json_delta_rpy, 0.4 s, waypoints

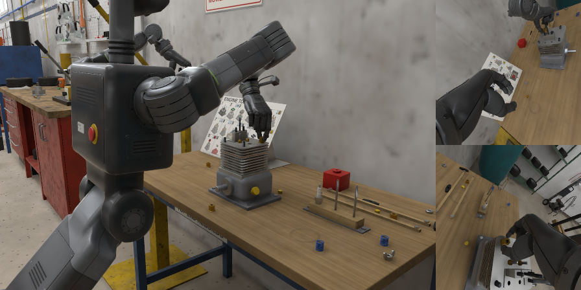R 457 -50 970, 0 0 -100, -32 -95 0, 11, tips 15 30 124, 15 66 125, 6 45 62, -10 42 56, -22 41 51. L 409 364 1113, -1 -1 -100, -75 67 0, 26, tips 15 -26 124, 24 -67 126, 7 -68 125, -10 -41 66, -21 -40 59. Base. Camera -352 -892 1233, 58 78 -24, 80 -60 -1

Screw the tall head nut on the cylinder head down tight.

{"right": {"position": {"x": -1.0, "y": -0.4, "z": -0.1}, "rotation": {"roll": -0.1, "pitch": 0.1, "yaw": 50.8}, "grip": 0.13, "thumb": {"thumb_x": 0.0, "thumb_y": -2.0, "thumb_z": 0.0}, "index": {"index_x": 0.0, "index_y": 0.5, "index_z": 0.0}, "middle": {"middle_x": 0.0, "middle_y": -1.0, "middle_z": 6.0}, "ring": {"ring_x": 0.0, "ring_y": -1.1, "ring_z": 5.4}, "little": {"little_x": 0.6, "little_y": -1.6, "little_z": 4.2}}, "left": {"position": {"x": 0.1, "y": -0.5, "z": 0.2}, "grip": 0.28, "thumb": {"thumb_x": -0.2, "thumb_y": 0.0, "thumb_z": 0.0}, "index": {"index_x": 0.0, "index_y": 0.1, "index_z": 0.0}, "middle": {"middle_x": 0.0, "middle_y": -0.1, "middle_z": 0.0}, "little": {"little_x": 0.3, "little_y": 0.0, "little_z": 0.1}}, "base": {"forward": -0.1, "left": 0.1, "turn_left": 0.0}}
